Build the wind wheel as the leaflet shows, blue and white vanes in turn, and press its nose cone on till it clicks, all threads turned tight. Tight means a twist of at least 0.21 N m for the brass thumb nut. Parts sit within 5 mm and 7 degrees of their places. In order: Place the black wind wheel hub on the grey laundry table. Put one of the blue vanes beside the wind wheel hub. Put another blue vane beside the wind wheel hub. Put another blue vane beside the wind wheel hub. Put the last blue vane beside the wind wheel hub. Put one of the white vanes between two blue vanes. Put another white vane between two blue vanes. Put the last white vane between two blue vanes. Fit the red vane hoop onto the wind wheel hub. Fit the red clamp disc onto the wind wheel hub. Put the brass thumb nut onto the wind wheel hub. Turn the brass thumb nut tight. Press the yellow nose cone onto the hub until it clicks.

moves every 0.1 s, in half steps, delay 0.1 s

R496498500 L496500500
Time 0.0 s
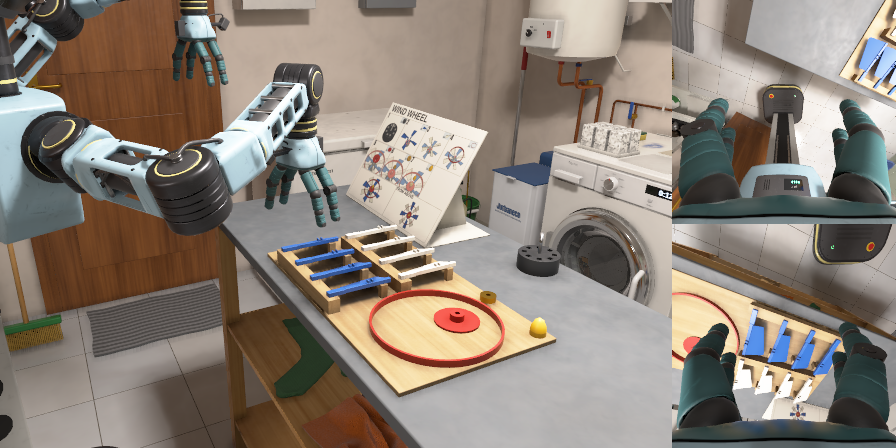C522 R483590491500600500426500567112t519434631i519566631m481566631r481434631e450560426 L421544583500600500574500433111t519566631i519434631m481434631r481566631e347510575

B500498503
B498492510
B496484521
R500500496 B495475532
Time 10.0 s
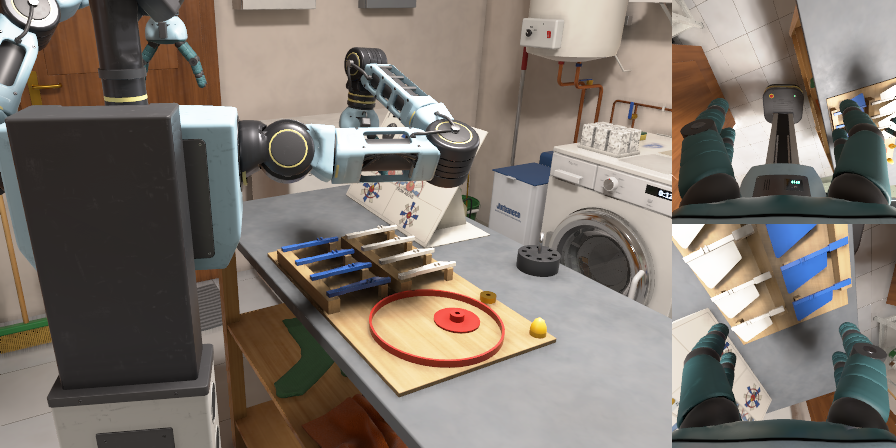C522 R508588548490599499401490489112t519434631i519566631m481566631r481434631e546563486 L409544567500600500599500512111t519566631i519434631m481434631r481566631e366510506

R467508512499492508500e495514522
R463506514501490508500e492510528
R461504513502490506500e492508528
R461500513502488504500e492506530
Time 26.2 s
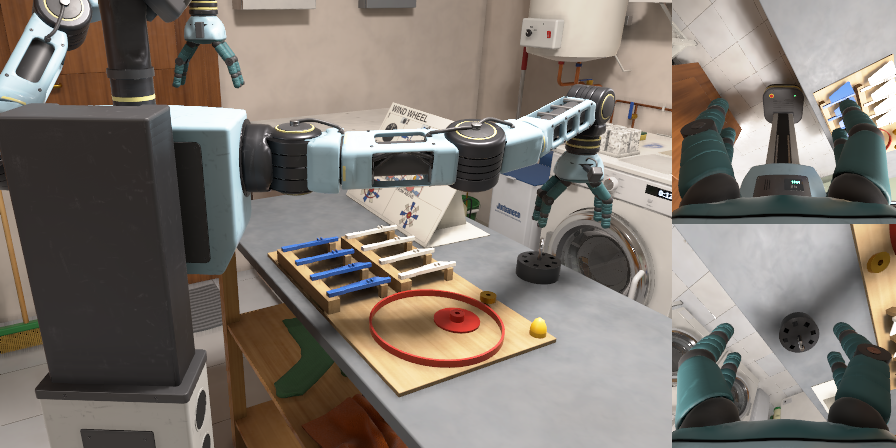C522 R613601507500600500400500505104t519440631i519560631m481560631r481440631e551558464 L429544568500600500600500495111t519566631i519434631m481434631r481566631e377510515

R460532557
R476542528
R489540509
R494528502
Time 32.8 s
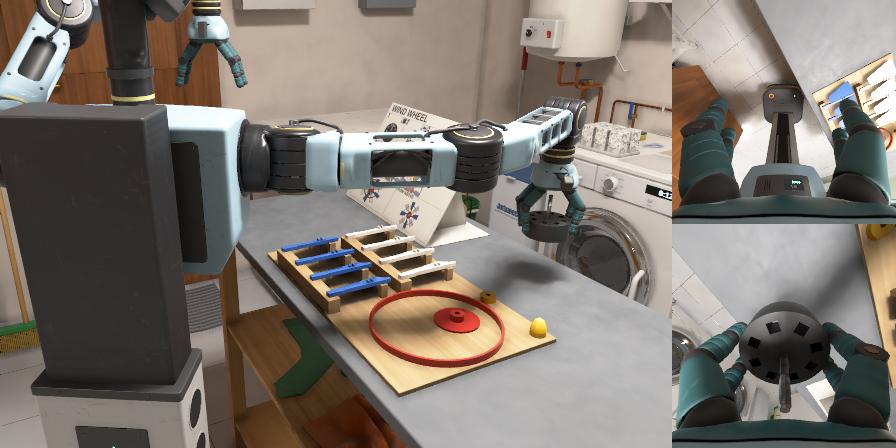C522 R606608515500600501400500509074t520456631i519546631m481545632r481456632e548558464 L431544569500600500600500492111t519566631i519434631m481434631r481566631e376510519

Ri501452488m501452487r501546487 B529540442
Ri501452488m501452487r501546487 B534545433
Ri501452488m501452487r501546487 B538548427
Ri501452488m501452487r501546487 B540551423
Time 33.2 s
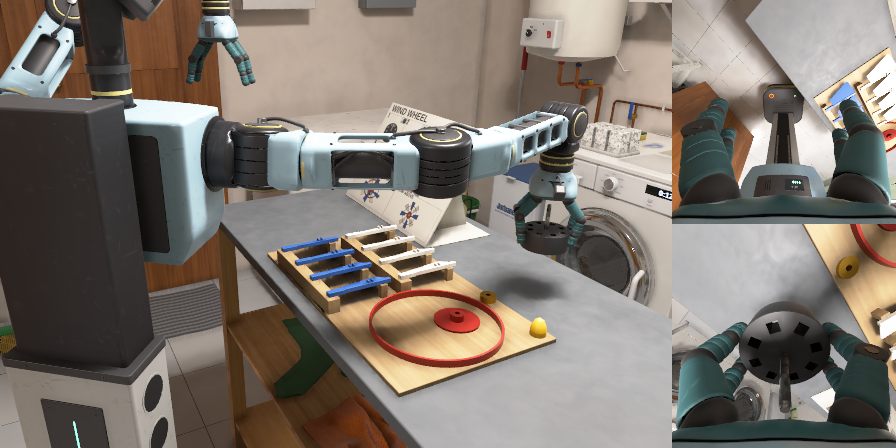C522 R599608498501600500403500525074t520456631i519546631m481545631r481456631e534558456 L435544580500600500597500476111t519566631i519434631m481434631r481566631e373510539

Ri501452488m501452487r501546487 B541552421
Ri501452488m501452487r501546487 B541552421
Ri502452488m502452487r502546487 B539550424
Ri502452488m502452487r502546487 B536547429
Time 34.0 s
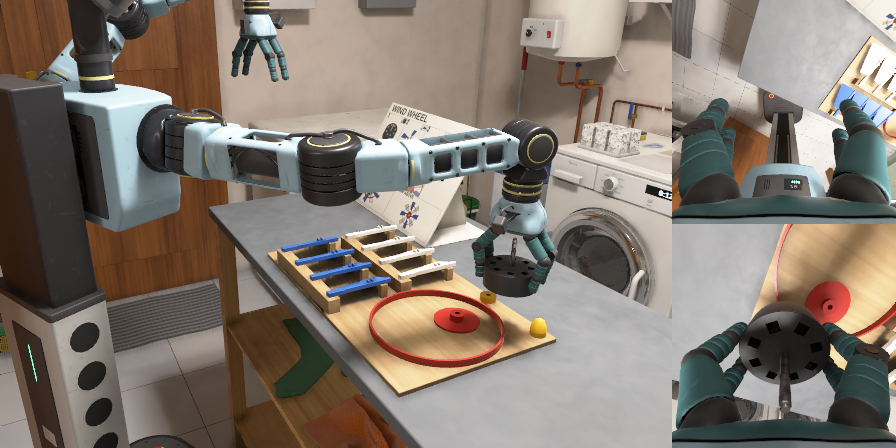C522 R570608460501600500422500562074t520456631i519546631m481545631r481456631e494558448 L454544602500600500579500438111t519566631i519434631m481434631r481566631e381510589

Ri502452488m502452487r502546487 B510514479
Ri502452488m502452487r502546487 B504506492
Ri502452488m502452487r502546487
Ri502452488m502452487r502546487
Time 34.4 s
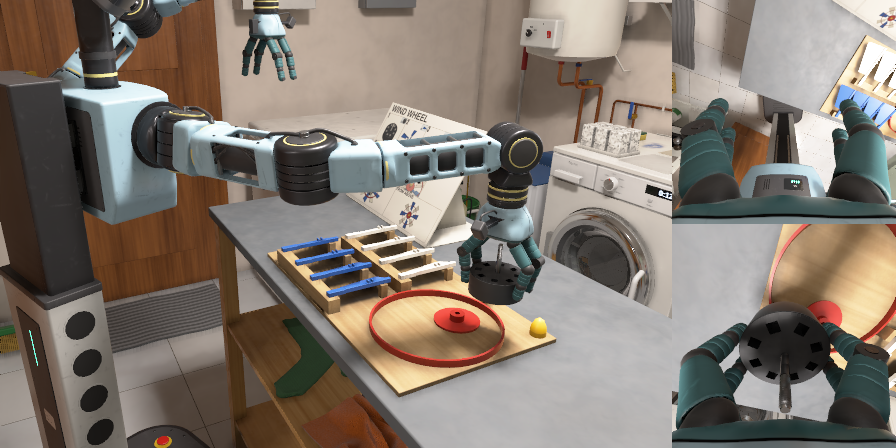C522 R564608455501600500426500567074t519456631i519546631m481545631r481456631e487558448 L458544604500600500574500433111t519566631i519434631m481434631r481566631e384509596

Ri502452488m502452487r502546487
Ri502452488m502452487r502546487
Ri502452488m502452487r502546487
Ri502452488m502452487r502546487
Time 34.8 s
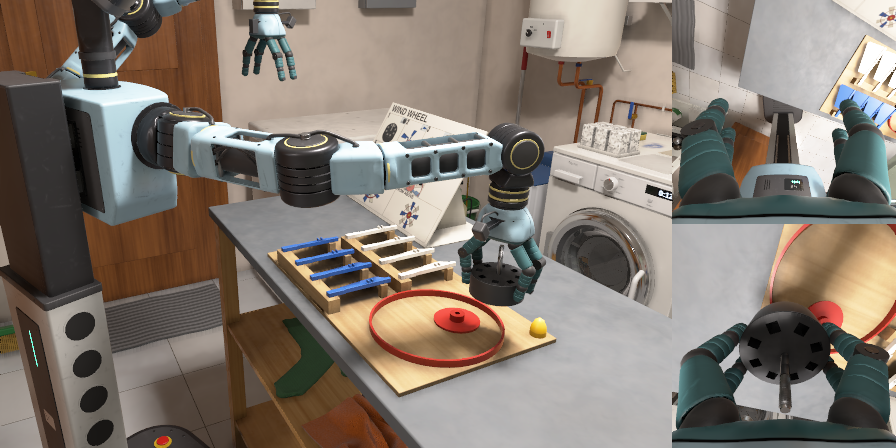C522 R564608455501600500426500567074t519456631i519546631m481545631r481456631e487558448 L458544604500600500574500433111t519566631i519434631m481434631r481566631e384509597

Ri502452488m502452487r502546487
Ri502452488m502452487r502546487
Ri502452488m502452487r502546487
Ri502452488m502452487r502546487
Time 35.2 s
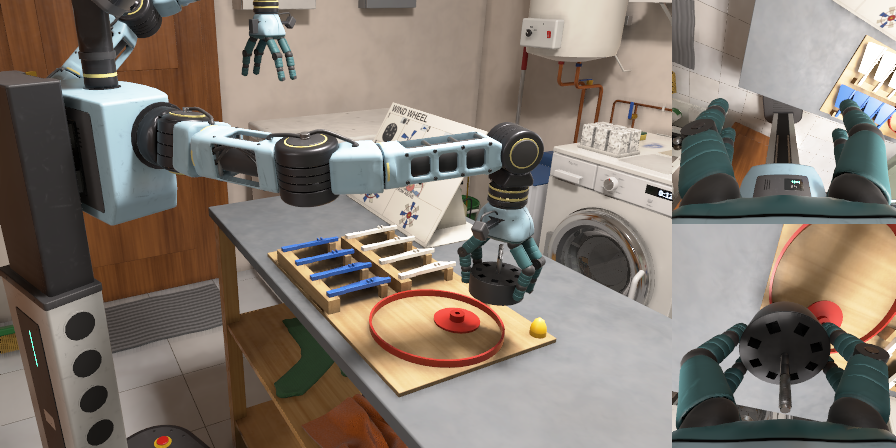C522 R564608455501600500426500567074t519456631i519546631m481545631r481456631e487558448 L458544604500600500574500433111t519566631i519434631m481434631r481566631e384510597

Ri502452488m502452487r502546487
Ri502452488m502452487r502546487
Ri502452488m502452487r502546487
R494494502i502452488m502452487r502546487
R487494511i502452488m502452487r502546487
R478496523500498500500i502452488m502452487r502546487
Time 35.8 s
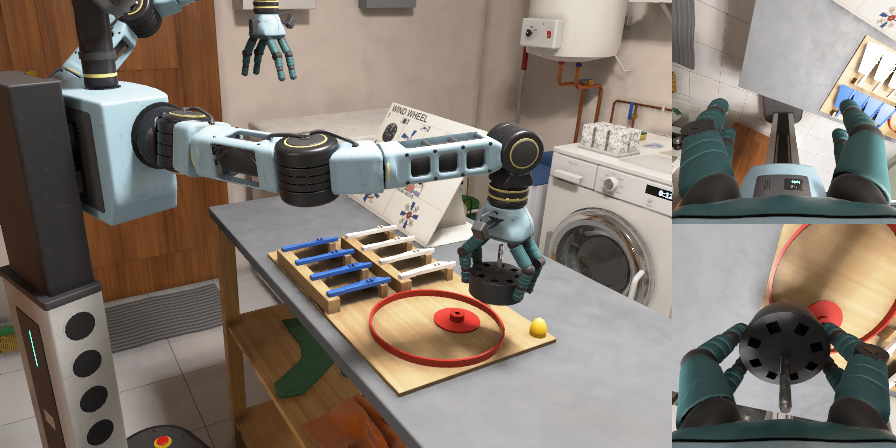C522 R564608455501600500426500567074t519456631i519546631m481545631r481456631e487558448 L458544604500600500574500433111t519566631i519434631m481434631r481566631e384509597

R461498544500496500500i502452488m502452487r502546487
R444500562500492500500i502452488m502452487r502546487
R426502583500490500500i502452488m502452487r502546487
R411502598500490500500i502452488m502452487r502546487
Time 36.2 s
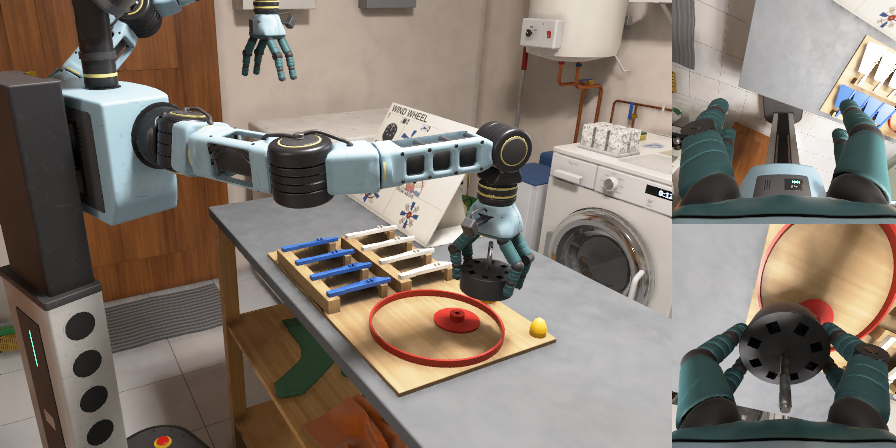C522 R560608460501600500425501566074t519456631i519546631m481545631r481456631e484558445 L458544604500600500574500433111t519566631i519434631m481434631r481566631e384510597

R405504610502488500500i502452488m502452487r502546487
R400504616502488502500i502452488m502452487r502546487
R400506616502488502500i502452488m502452487r502546487
R400506616502488502500i502452488m502452487r502546487
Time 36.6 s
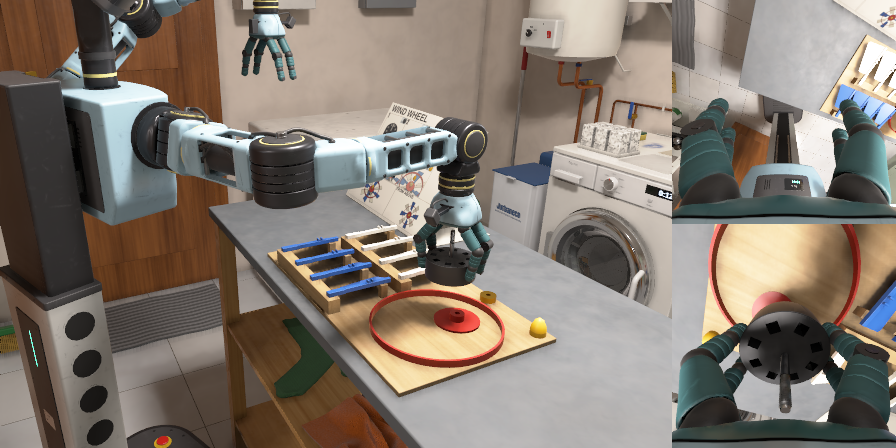C522 R547610476502600499421502561074t519456631i519546631m481545631r481456631e479556439 L458544604500600500574500433111t519566631i519434631m481434631r481566631e384510597

R402506616502488502500i502452488m502452487r502546487e506508502
R402504618502488502500i502452488m502452487r502546487
R406502620502488502500i502452488m502452487r502546487
R408500622502488502500t499532495i502452488m502452487r502546487
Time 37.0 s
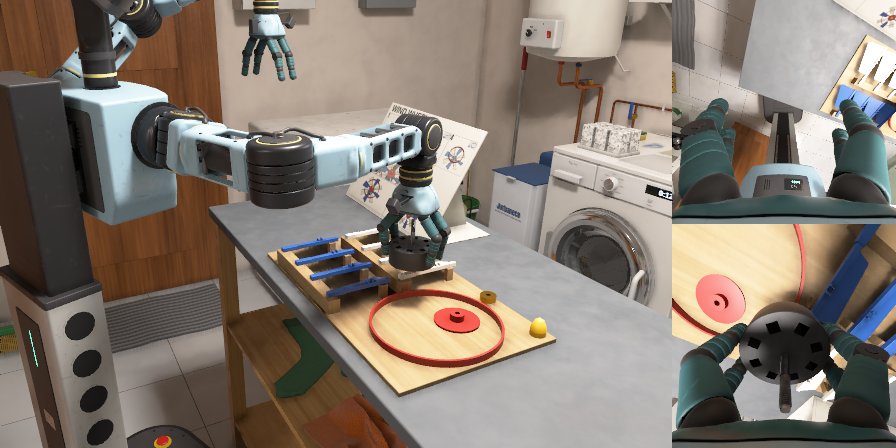C522 R533612494501600499417501556074t519456631i519546631m481545631r481456631e478557439 L458544604500600500574500433111t519566631i519434631m481434631r481566631e384510597

R412498624502488502500i502452488m502452487r502546487
R414498625502486502500i502452488m502452487r502546487
R413498627502486502500i502452488m502452487r502546487
R414496625502488502500i502452488m502452487r502546487
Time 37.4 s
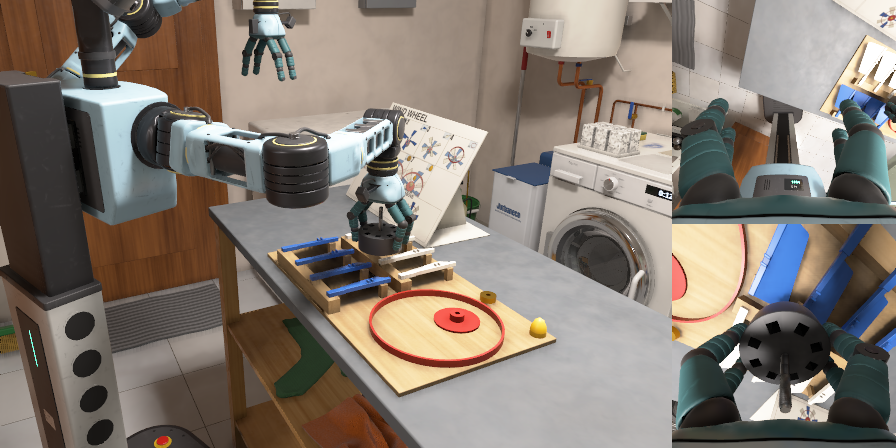C522 R520612513501600500414501551074t519456631i519546631m481545631r481456631e484558445 L458544604500600500574500433111t519566631i519434631m481434631r481566631e384510597

R414496625500488500500i502452488m502452487r502546487
R414494625500488500500i502452488m502452487r502546487
R412494624502488500500i502452488m502452487r502546487e553516606
R408494620502488500500i502452488m502452487r502546487e545514609
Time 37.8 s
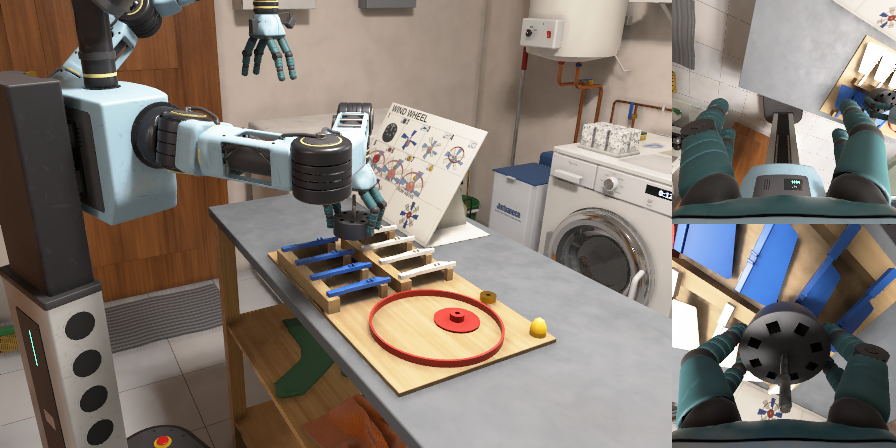C522 R509613530501600499411501546074t519456631i519546631m481545631r481456631e493561457 L458544604500600500574500433111t519566631i519434631m481434631r481566631e384510597

R404494616502488500500i502452488m502453487r502546487e539512613
R399494610502488500500i502452488m502452487r502546487e530512622
R391496603502488500500i502452488m502452487r502546487e522510624
R385496599502488500500i502452488m502452487r502546487e514510623
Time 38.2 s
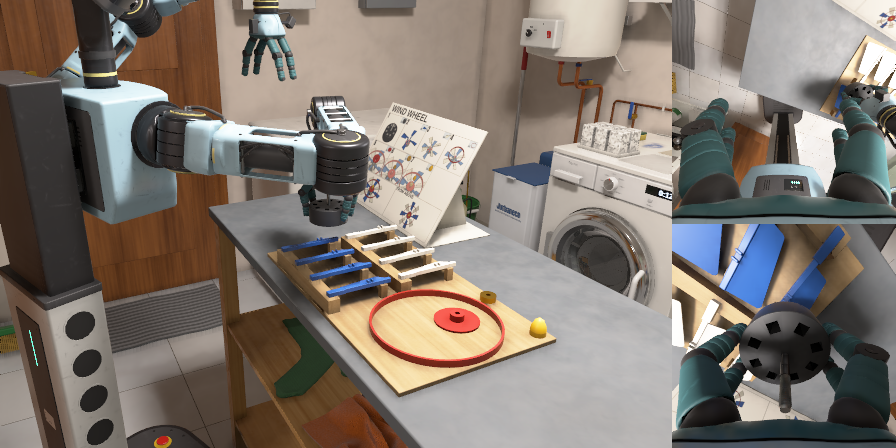C522 R493613551501600500408501540074t519456631i519546631m481545631r481456631e500563475 L458544604500600500574500433111t519566631i519434631m481434631r481566631e384509597

R385500597502488502500i502452488m502453487r502546487e503510631
R385504597502488502500i502452488m502453487r502546487e495508630
R391512601500488502500i502452488m502452487r502546487
R395518603502488500500i502452488m502452487r502546487
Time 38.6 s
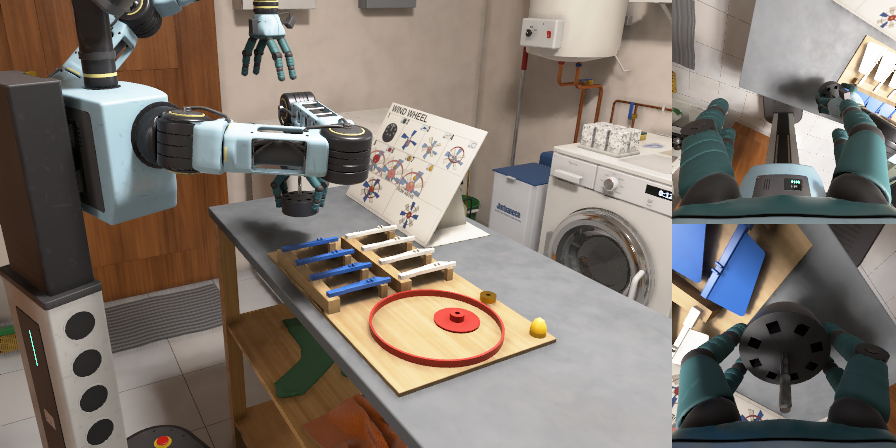C522 R476613566500600500406500534074t519456631i519546631m481545631r481456631e501565494 L458544604500600500574500433111t519566631i519434631m481434631r481566631e384510596

R401526604502488500500i502452488m502452487r502546487
R409532600502488500500i502452488m502453487r502546487
R422540587502490500500i502452488m502453487r502546487
R437544570502492500500i502452488m502453487r502546487
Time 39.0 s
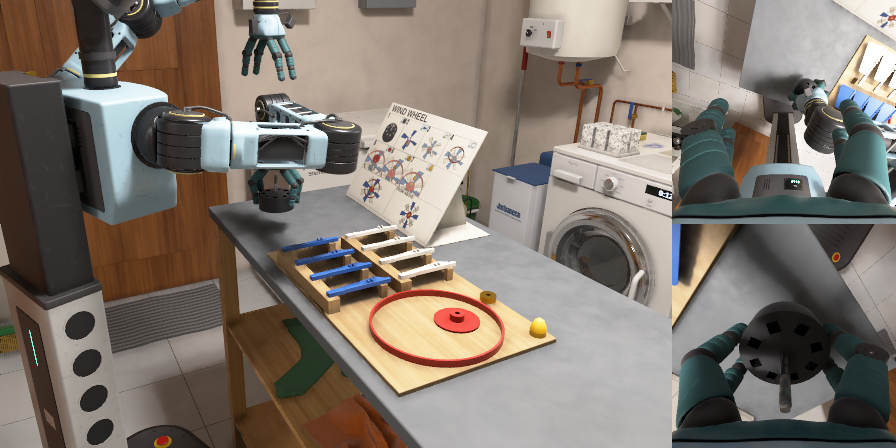C522 R463617580500600499404500529074t519456631i519546631m481545631r481456631e497567515 L458544604500600500574500433111t519566631i519434631m481434631r481566631e384510596

R457544549i502452488m502452487r502546487
R474542528i502452488m502452487r502546487
R487534513i502452488m502453487r502546487
R494524506i502452488m502453487r502546487
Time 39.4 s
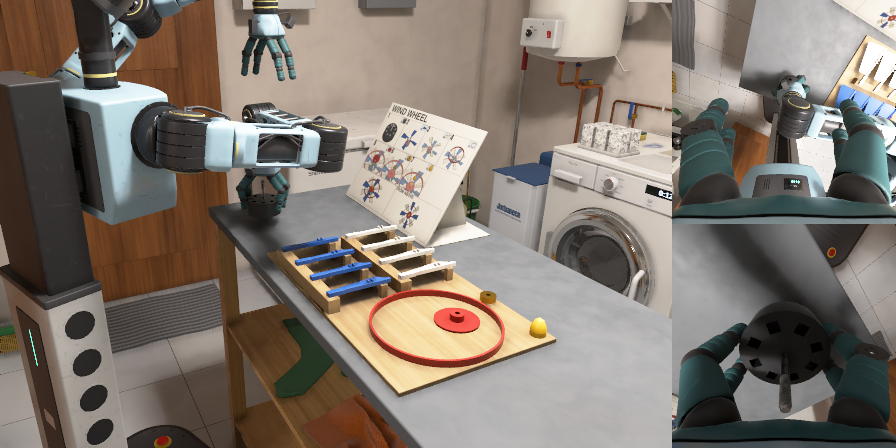C522 R453625592500600499403500525074t519456631i519546631m481545631r481456631e491570525 L458544604500600500574500433111t519566631i519434631m481434631r481566631e384510596

Ri502452488m502452487r502546487
Ri502452488m502452487r502546487
Ri502452488m502452487r502546487
Ri502452488m502452487r502546487
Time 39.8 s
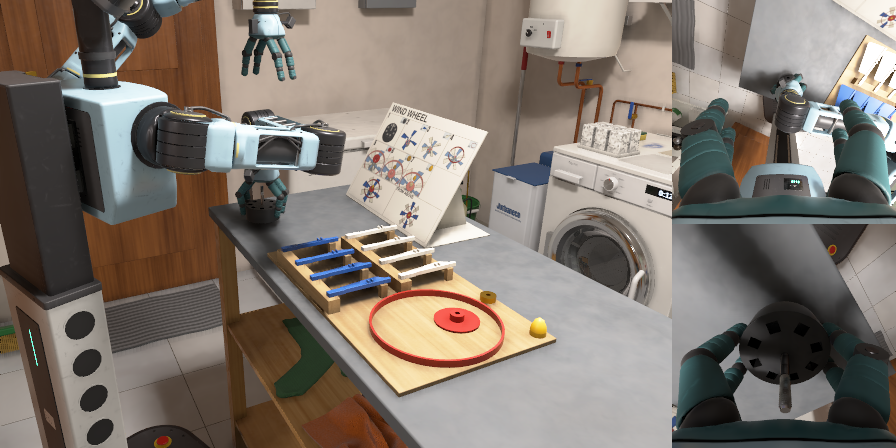C522 R453628592500600500403500524074t519456631i519546631m481545631r481456631e490572526 L458544604500600500574500433111t519566631i519434631m481434631r481566631e384510596

Ri502452488m502452487r502546487
Ri502452488m502452487r502546487
Ri502452488m502452487r502546487
Ri502452488m502452487r502546487
R500496496i502452488m502452487r502546487
Ri502452488m502452487r502546487
R500496496i502452488m502453487r502546487
Ri502452488m502452487r502546487
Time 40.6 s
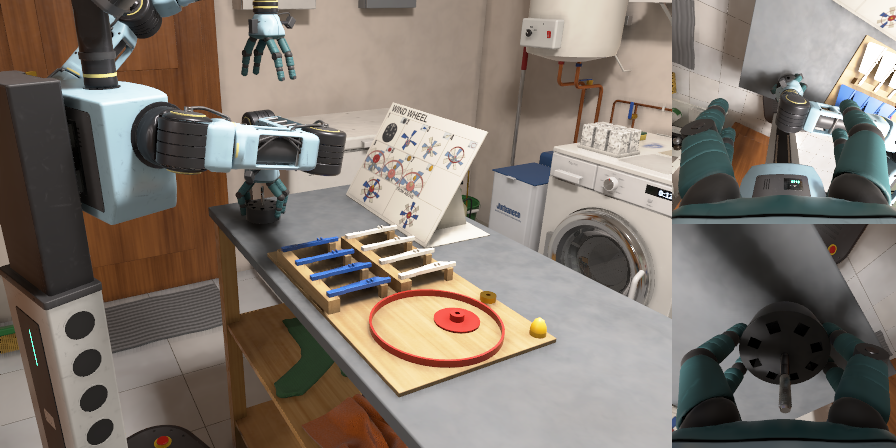C522 R453628592500600500403500524074t519456631i519546631m481545631r481456631e491572526 L458544604500600500574500433111t519566631i519434631m481434631r481566631e384510596

Ri502452488m502452487r502546487
Ri502452488m502452487r502546487
Ri502452488m502453487r502546487
Ri502452488m502453487r502546487
R498498498i502452488m502452487r502546487
R498500498i502452488m502452487r502546487
R498504498i502452488m502452487r502546487
R498506500i502452488m502453487r502546487
